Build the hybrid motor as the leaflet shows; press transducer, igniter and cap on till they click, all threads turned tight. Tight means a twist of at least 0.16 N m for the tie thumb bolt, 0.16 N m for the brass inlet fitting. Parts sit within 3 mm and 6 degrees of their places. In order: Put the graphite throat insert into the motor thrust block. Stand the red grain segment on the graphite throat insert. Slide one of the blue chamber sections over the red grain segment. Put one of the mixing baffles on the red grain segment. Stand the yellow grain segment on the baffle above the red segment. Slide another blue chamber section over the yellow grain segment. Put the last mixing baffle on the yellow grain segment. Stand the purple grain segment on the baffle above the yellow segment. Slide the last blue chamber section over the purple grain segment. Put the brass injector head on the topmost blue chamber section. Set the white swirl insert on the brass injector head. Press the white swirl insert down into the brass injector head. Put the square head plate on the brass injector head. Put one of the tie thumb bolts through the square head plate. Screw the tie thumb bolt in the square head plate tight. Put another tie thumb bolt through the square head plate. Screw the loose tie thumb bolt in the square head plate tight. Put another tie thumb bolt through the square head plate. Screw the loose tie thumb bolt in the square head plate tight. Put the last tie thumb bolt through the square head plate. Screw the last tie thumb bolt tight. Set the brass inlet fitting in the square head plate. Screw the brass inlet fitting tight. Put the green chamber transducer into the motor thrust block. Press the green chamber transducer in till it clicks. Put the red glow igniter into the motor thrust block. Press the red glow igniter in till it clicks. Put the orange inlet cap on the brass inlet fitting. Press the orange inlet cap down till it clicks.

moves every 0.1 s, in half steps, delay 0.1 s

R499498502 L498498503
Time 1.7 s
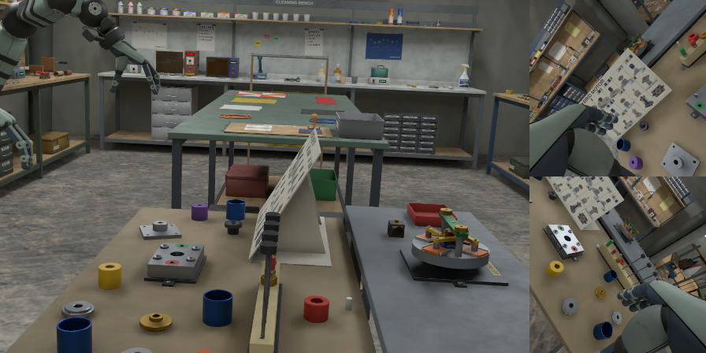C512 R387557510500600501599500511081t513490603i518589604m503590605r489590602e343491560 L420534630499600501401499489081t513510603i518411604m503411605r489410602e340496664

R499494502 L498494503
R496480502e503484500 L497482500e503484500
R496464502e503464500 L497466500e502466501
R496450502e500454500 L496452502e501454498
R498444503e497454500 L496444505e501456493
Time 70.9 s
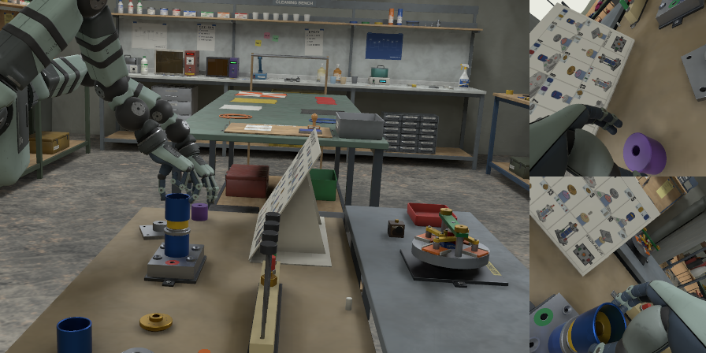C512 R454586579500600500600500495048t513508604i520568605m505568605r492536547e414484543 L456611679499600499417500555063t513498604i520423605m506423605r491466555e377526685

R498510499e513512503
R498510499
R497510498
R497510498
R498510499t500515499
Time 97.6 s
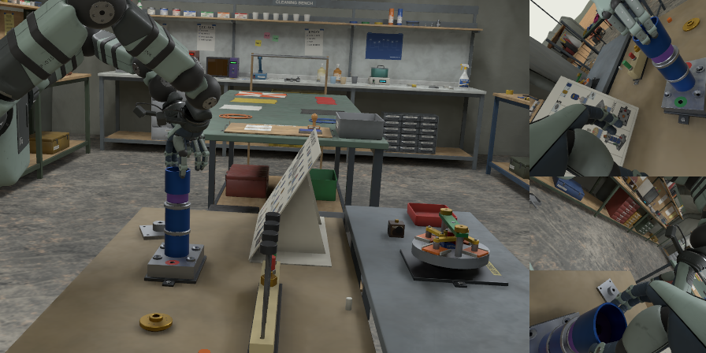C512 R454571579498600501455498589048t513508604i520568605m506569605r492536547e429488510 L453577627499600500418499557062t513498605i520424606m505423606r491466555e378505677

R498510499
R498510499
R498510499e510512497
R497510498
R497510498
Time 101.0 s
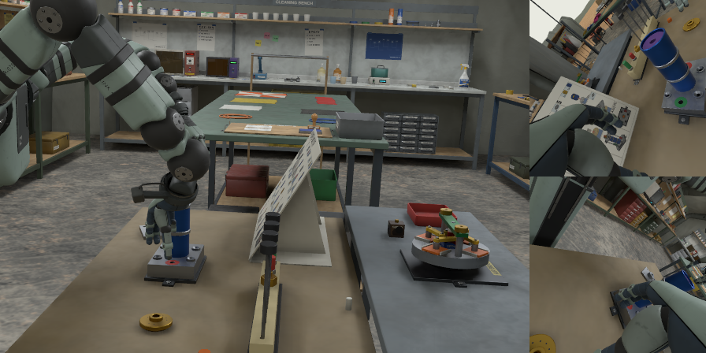C512 R454595521499600501455499589075t513495604i520583605m506582605r492534555e424494481 L453577627499600500418499557062t513498605i520424606m505423606r491466555e378505677

R500578449
R500572464
R498554480
R499536492
R498518499
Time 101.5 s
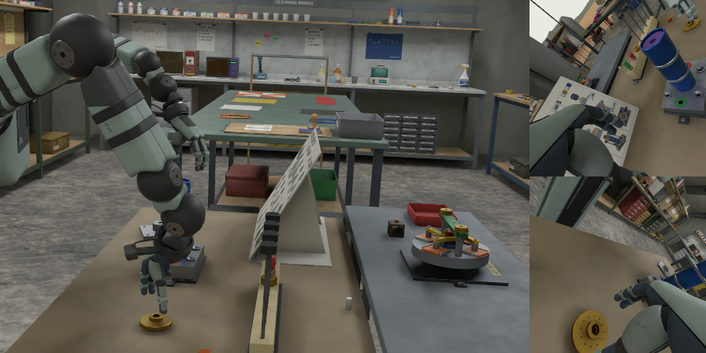C512 R454615508500600501455499589075t513495604i520583605m506582605r492534555e431506479 L453577627499600500418499557062t513498605i520424606m505423606r491466555e378505677

hold
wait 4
R499498502
hold
R498498503
hold
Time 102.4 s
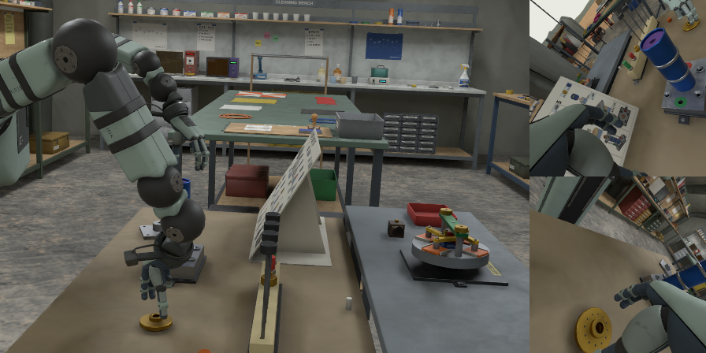C512 R454617508500600501455499589075t513495604i520583605m506582605r492534555e432508479 L453577627499600500418499557062t513498605i520424606m505423606r491466555e378505677

hold
R498498499
R498504499t500504500i500497500m500497500
R498516499t500505500i500495500m500496500
R498526499t500505500m500496500
R500530500t500504500i500496500m500495500
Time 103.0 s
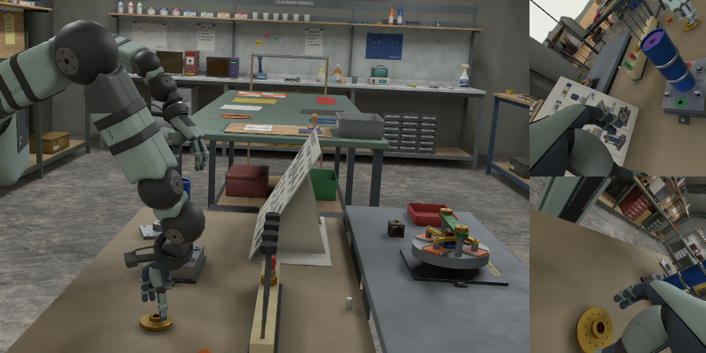C512 R454618508500600500455499589069t513499605i520580606m506580605r492534555e433509479 L453577627499600500418499557062t513498605i520424606m505423606r491466555e378505677

R500528500t500505500i500496500m500495500
R498520499i500496500m500495500
R497512500t500504500i500496500m500495500
R497504500t500504500i500496500m500495500
Rt500504500i500495500m500495500
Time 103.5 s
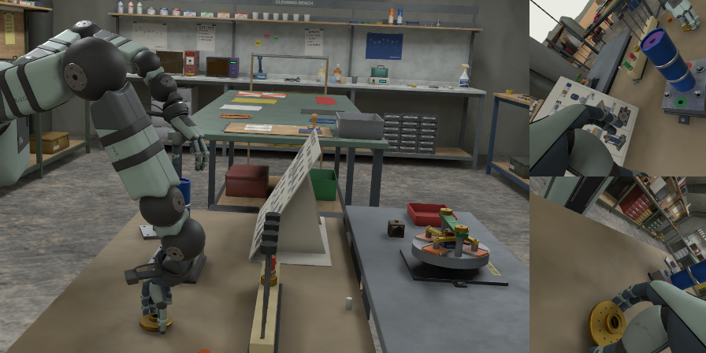C512 R454624508500600500455499589058t513504605i520574605m506574605r492534555e435514480 L453577627499600500418499557062t513498605i520424606m505423606r491466555e378505677

Rt499500500i499500500m500499500
Rt500507500i499498500m500497499r500500499
Rt500514499i499495500m500494499r500500498
Rt501519499i500492500m500492499
Rr500500497
Rt501518498i500491499m500490498
Ri499490499r500500498
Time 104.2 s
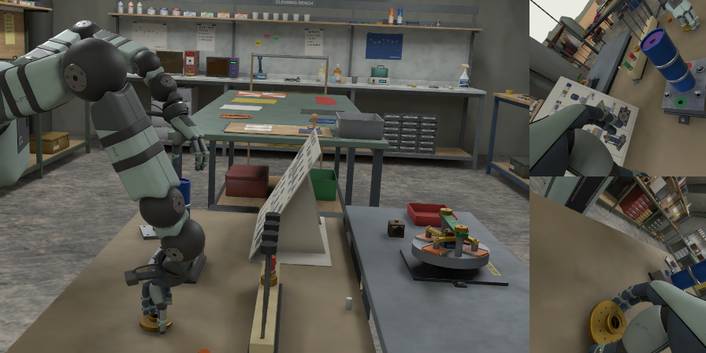C512 R454625508500600500455500589052t513507605i520572606m506572605r492534554e435515480 L453577627499600500418499557062t513498605i520424606m505423606r491466555e378505677

Rr500500498
Rr500500498
hold
Rr500500498
R497486500500506500500
R498464503500516500500
R498438512501524498500i499491500r500501499
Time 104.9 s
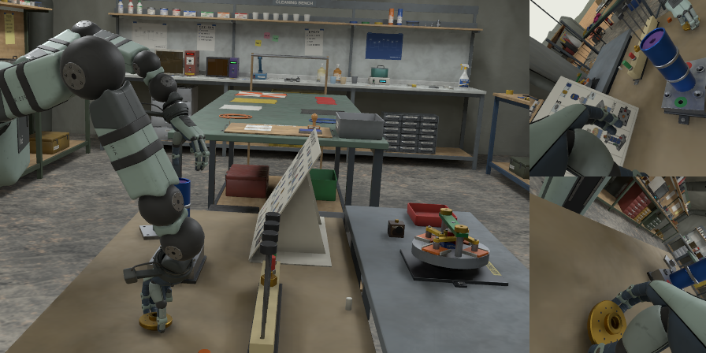C512 R454623508500600500458500591052t513507605i520571605m506571605r492534549e435514479 L453577627499600500418499557062t513498605i520424606m505423606r491466555e378505677

R497414526501526498500e456442475
R496406540500526500500e452440480
R496408553500526500500e458444492
R497414562500526500500m499491499r500501499e462448500
R496418566500526500500
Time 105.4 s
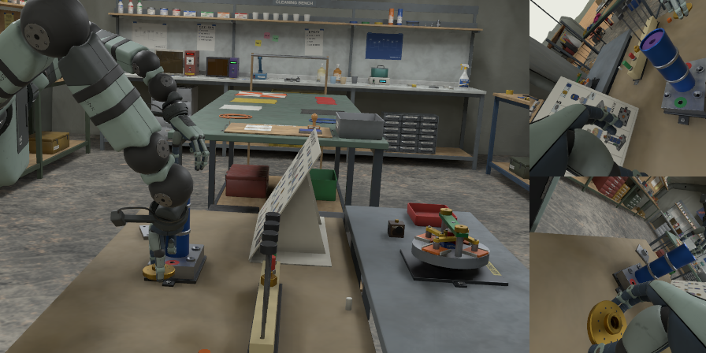C512 R454604516500600501478499598052t513507605i520571606m506571605r492535548e424499474 L453577627499600500418499557062t513498605i520424606m505423606r491466555e378505677

R497422569500526500500
R497426572500526500500
R498430577502526501500
R496432579502526501500
R497436582500526500500
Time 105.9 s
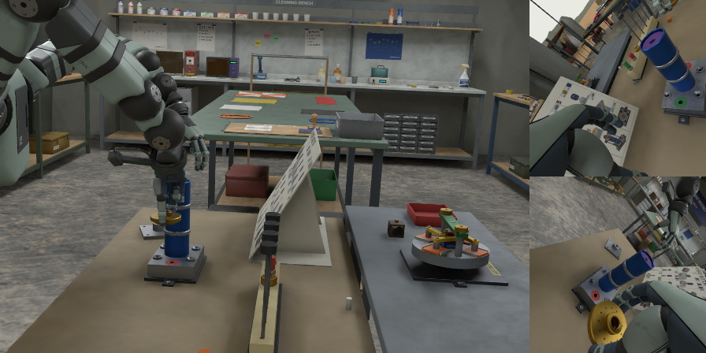C512 R454582537500600501505499600052t513507605i520571606m505571605r492536547e415488477 L453577627499600500418499557062t513498605i520424606m505423606r491466555e378505677

R497438584500528500500
R494442587500528500500
R496448589500526500500
R496456592500526500500
R497466597503526500500
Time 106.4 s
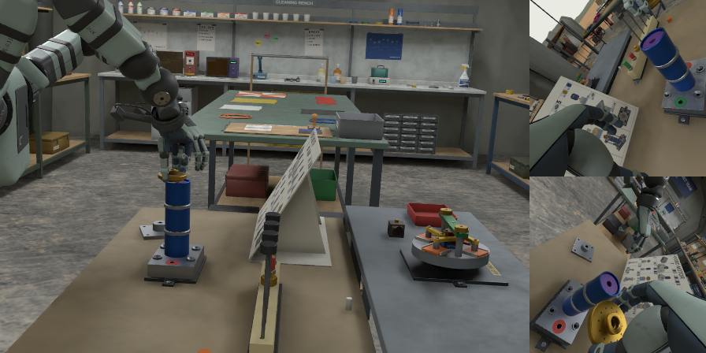C512 R454567560500600500529500596052t513507605i520571606m505571605r492536547e412478490 L453577627499600500418499557062t513498605i520424606m505423606r491466555e378505677

R496488589503526500500
R497512572503526500500
R498528544500526500500
R499530520500524500500
R498522503500516500500
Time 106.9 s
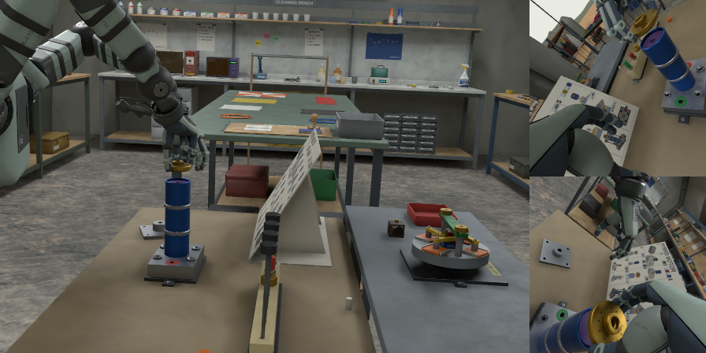C512 R454569579499600500550500586052t513507605i520571606m505571605r492536547e413475509 L453577627499600500418499557062t513498605i520424606m505423606r491466555e378505677

R497508498501508498500
hold
hold
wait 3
R498498496
hold
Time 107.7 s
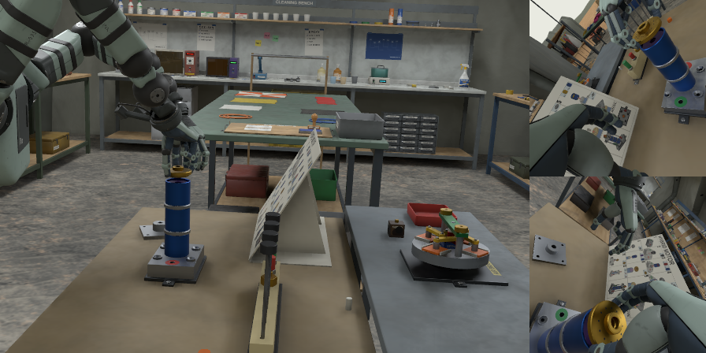C512 R454571579500600501555499583052t513507605i520571606m505571605r492536547e414475512 L453577627499600500418499557062t513498605i520424606m505423606r491466555e378505677

R498498496
hold
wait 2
R496502499
R496506499502500501500
R496508499
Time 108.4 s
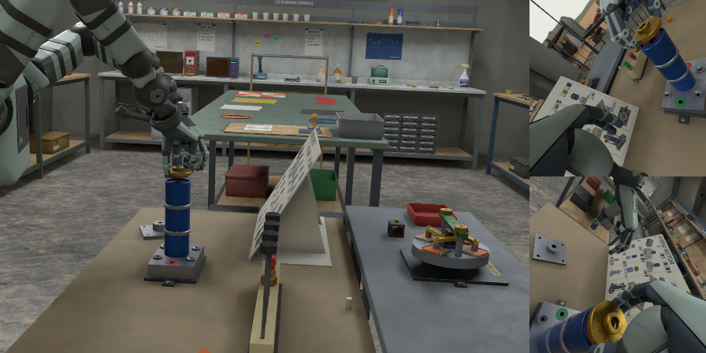C512 R454571579500600501555499583052t513507605i520571606m505571605r492536547e414476512 L453577627499600500418499557062t513498605i520424606m505423606r491466555e378505677

R500508497
R500508497
R498506499
R497506498
R497504498
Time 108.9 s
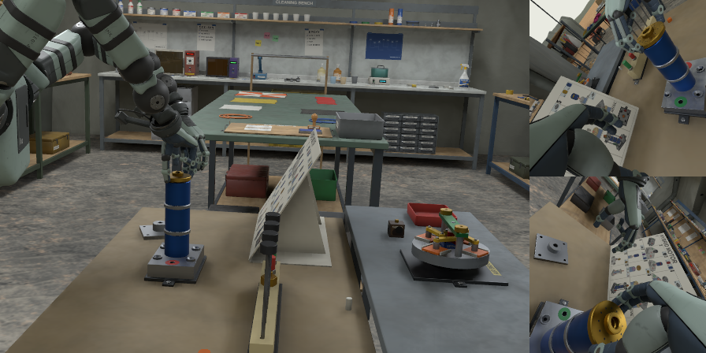C512 R454574579499600501555499583052t513507605i520571606m505571605r492536547e416477513 L453577627499600500418499557062t513498605i520424606m505423606r491466555e378505677

hold
Rt500518498m501491498
hold
hold
Rt500509500i500495500m500495500
Rt501500500i499500500m499500500
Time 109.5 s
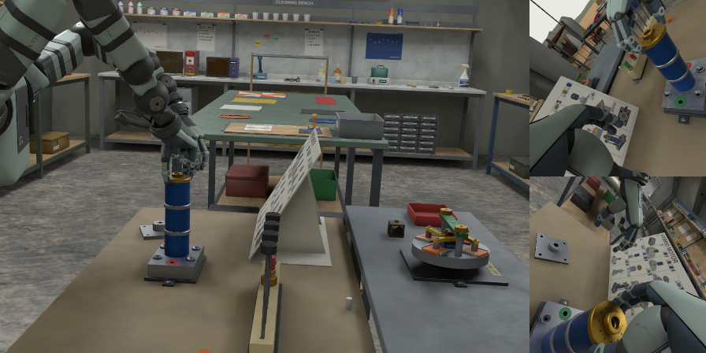C512 R454575579499600501555499583052t512507605i520571606m506571605r492536547e416477513 L453577627499600500418499557062t513498605i520424606m505423606r491466555e378505677

Rt500499500i500501500
Ri500501500m500501500
Rt500499500i500501500m500501500
R500492497500502500500i500501500m500501500
R500472497500512500500t500495500i500505500m500505500
R500450497500522500500t500492500i500508500m500508500r500499504
R506428492500528500500t500492500i500508500m500508500
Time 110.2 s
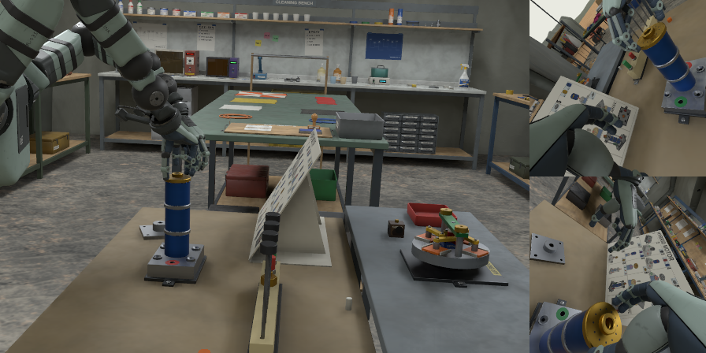C512 R454571579499600501560500580060t513503605i520576606m505575606r492536547e415476513 L453577627499600500418499557062t513498605i520424606m505423606r491466555e378505677

R524418483500528500500r500499505
R552434467500528500500r500499505
R577458451500528500500
R590476444500530500500
R592484442500530500500r500500501
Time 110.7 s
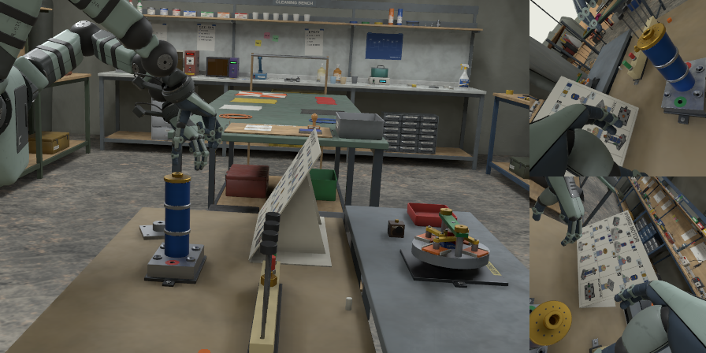C512 R464556573499600501577500564074t512496605i520582606m505582605r492534554e406471510 L453577627500600500418500557062t513498605i520424606m505423606r491466555e378505677

R590490444500528500500
R589490446498528499500
R588494444498528499500
R590496444500528500500
R590498444501528498500
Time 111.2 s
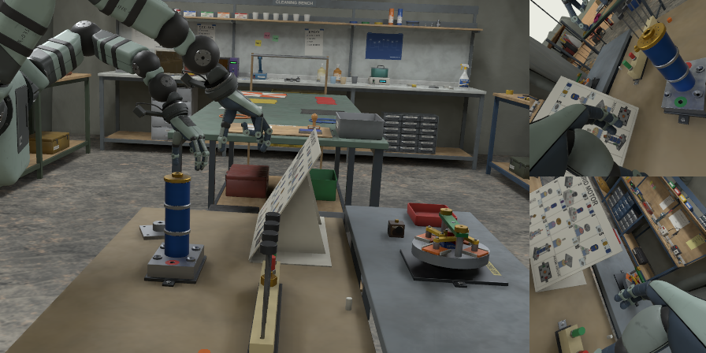C512 R491554556499600501592501539074t512496605i520582606m505582605r492534555e413475509 L453577627499600500418499557062t513498605i520424606m505423606r491466555e378505677

R590502444500530497500
R589506446498530499500
R587508449500528500500
R577514454500528500500
R564518458500528497500
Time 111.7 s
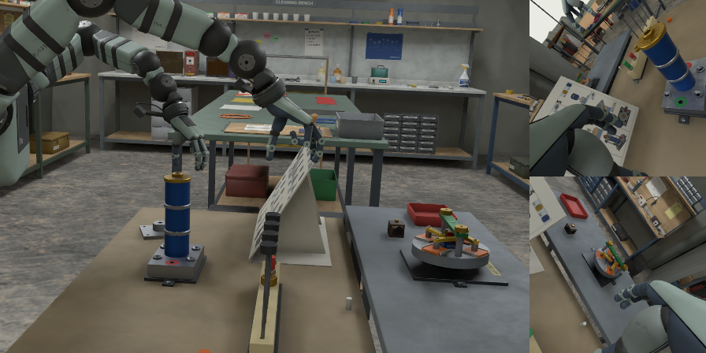C512 R515555542499600501599501514074t512496605i520582606m505582605r492534555e425484513 L453577627499600500418499557062t513498605i520424606m505423606r491466555e378505677

R541520474500526497500
R520518485500522500500
R506512492500514500500
hold
hold
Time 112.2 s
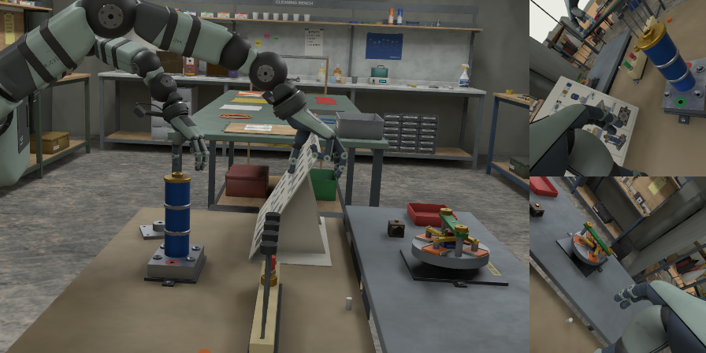C512 R523560537499600501600501495074t512496605i520582606m505582605r492534555e432492517 L453577627499600500418499557062t513498605i520424606m505423606r491466555e378505678

hold
B503499500
B513496500
B525492499
B534488499
B537487499
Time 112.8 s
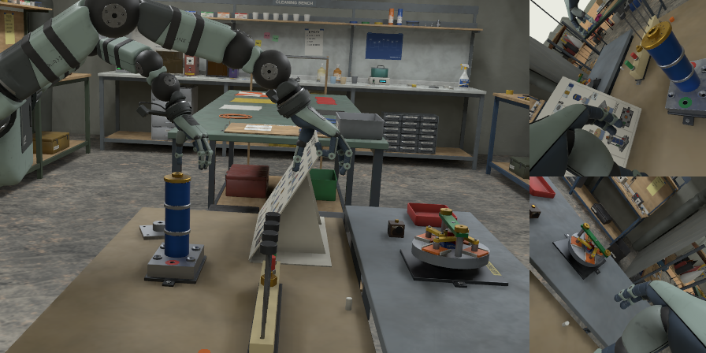C512 R527559536500600501600500495074t512496605i520582606m505582605r492534555e437493517 L457577627500600500418500557062t513498605i520424606m505423606r491466555e383505677

B534488499
B524492499
hold
hold
hold
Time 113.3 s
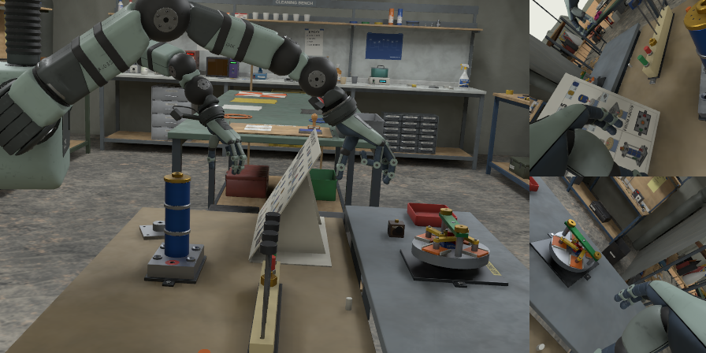C512 R545561533499600501600501495074t512496605i520582606m505582605r492534555e451491515 L475578624499600500418499557062t513498605i520424606m505423606r491466555e398505675

hold
hold
hold
hold
hold
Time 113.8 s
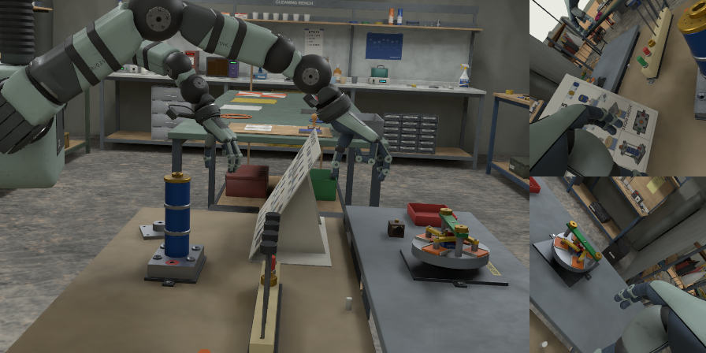C512 R544561534499600501600501495074t512496605i520582606m505582605r492534555e451492515 L473577624499600500418499557062t513498605i520424606m505423606r491466555e398505675

hold
L496498499
hold
R501512498t500503500i500498500m500497500
R498530499t500506500i500494500m500493500
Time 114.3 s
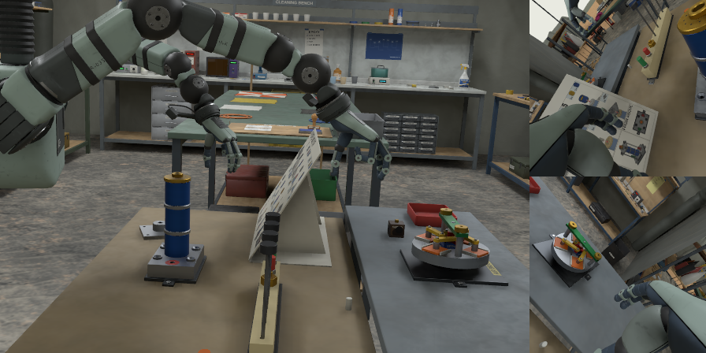C512 R543560534499600501600501495074t512496605i520582606m505582605r492534555e451492515 L473577624500600500418500557062t513498605i520424606m505423606r491466555e398505675

R497554498t500509500i500491500m500490500
R497576498t500511500i500490500m500489500
R497590498t500511500i500490500m500489500
R500594497t500510500i500490500m500489500
R500594497t500510500i500490500m500495500
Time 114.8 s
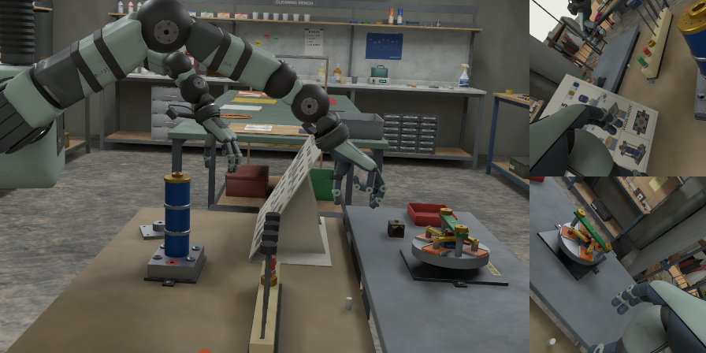C512 R543576534499600501600501495050t513508605i520571606m505569606r492534555e455498515 L473577624499600500418499557062t513498605i520424606m505423606r491466555e398505675

R498594499t500508500i500495500m500495500
R498592499t500503500i500495500m500496500
R498592499i500498500m500499500
R498588499t500504499i500495499m500497499
R497576500t500502500i500499500m500499500
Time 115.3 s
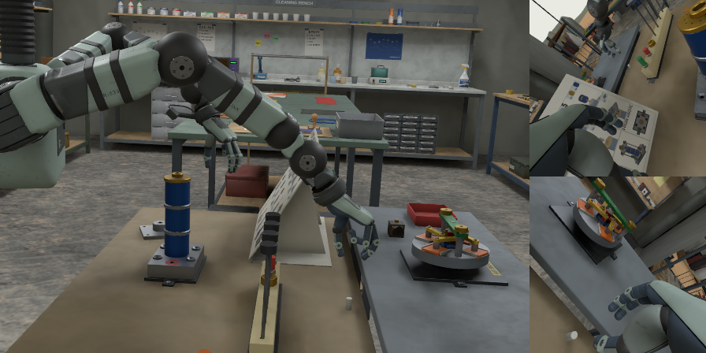C512 R543601534499600500600501495031t513517605i520561606m505561606r492534555e462512516 L473577624499600500418499557062t513498605i520424606m505423606r491466555e398505675

R498558499
R498538499i500501500
R497522500
R497508500
hold
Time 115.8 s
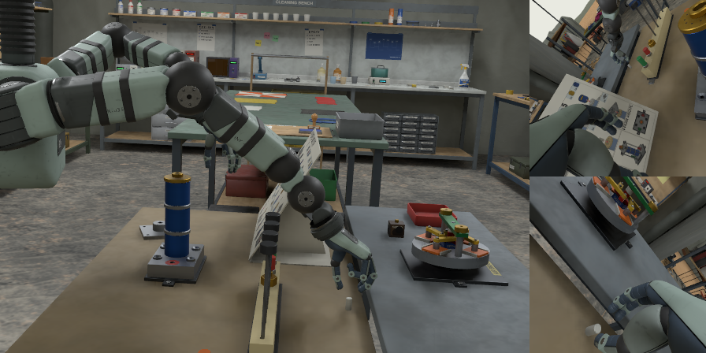C512 R543615534499600500600501495028t513519605i520559605m505560605r492534555e465523518 L473577624499600500418499557062t513498605i520424606m505423606r491466555e398505675

hold
R496514499t500505500i500497500m500496500
R496528499t500506500i500495500m500495500
R497530498t500506500m500494500
R498520499t500505500i500495500m500494500
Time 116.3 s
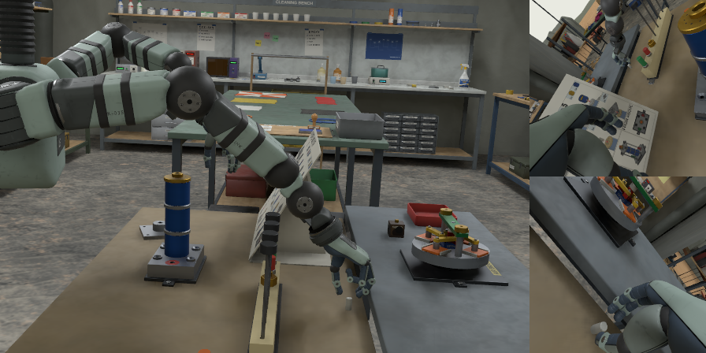C512 R543619534499600500600501495022t513522605i520557605m505557606r492534555e465525518 L473577624499600500418499557062t513498605i520424606m505423606r491466555e398505675

R497510498t500505500i500495500m500494500
Rt500505500i500495500m500495500
Rt500506500i500495500m500494500
Rt500506500i500495500m500494500
Rt500501499i500495500m500499499
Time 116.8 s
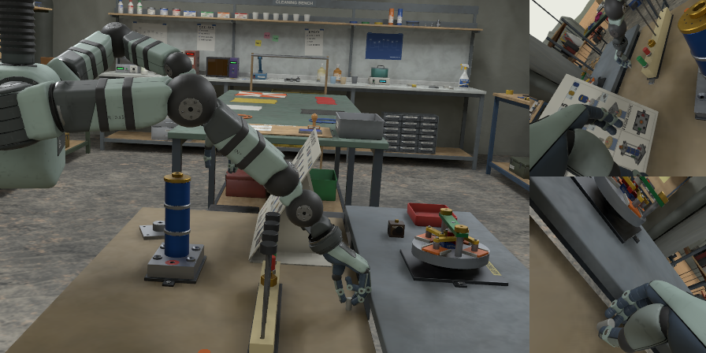C512 R543622534499600500600501495009t513529605i520551605m505549606r492534555e466528518 L473577624499600500418499557062t513498605i520424606m505423606r491466555e398505675

hold
Rt500509497i499498499m500495498
Rt501515496i499497498m500493498r500500498
Ri499497498m500493498
Rt501512496i499495498m500493497r500500497
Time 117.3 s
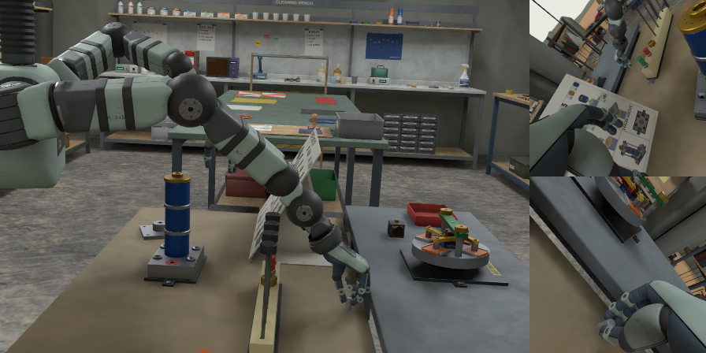C512 R543622534499600500600501495005t513531605i520548606m505548606r492534555e466528518 L473577624499600500418499557062t513498605i520424606m505423606r491466555e398505675

hold
Rt500511496r500500498
Rr500500498
hold
Rr500500498
R497494500
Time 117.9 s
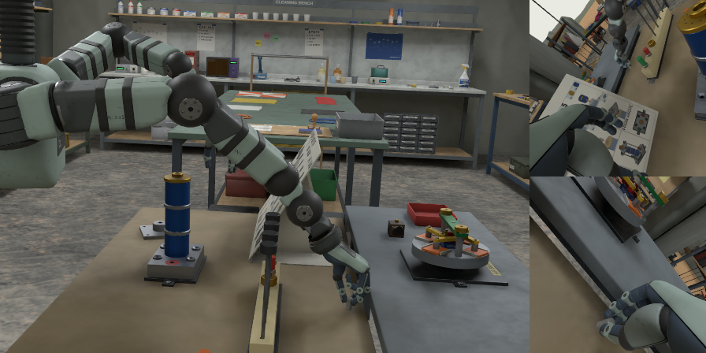C512 R543622534499600500600501495004t514531605i520548605m505548606r492534551e466528518 L473577624499600500418499557062t513498605i520424606m505423606r491466555e398505675

R493476502500486500500r500500498
R482454506500470497500
R460434515500460497500
R440426524500460500500r500501499
R427426531500460500500
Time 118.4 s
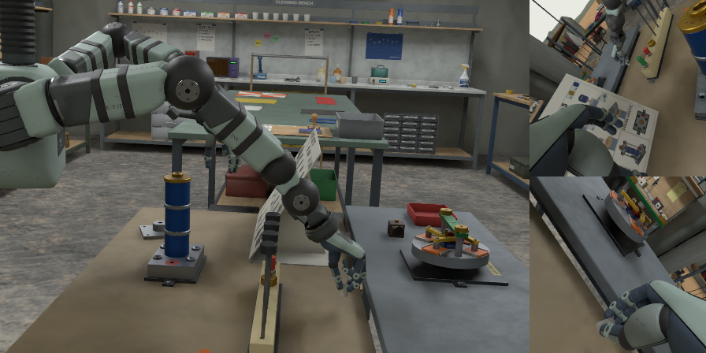C512 R541616535500600500600500509004t514531605i520548605m505548606r492534548e464518515 L473577624499600500418499557062t513498605i520424606m505423606r491466555e398505675

R421432535500462500500t500512496i499494498m499492496
R420438536499462502500t500514495i499493497m499491495r499501499
R419440538500460503500t500515494i498492497
R416440538502460501500e462442480
R416442538500462500500r500501500e461448482
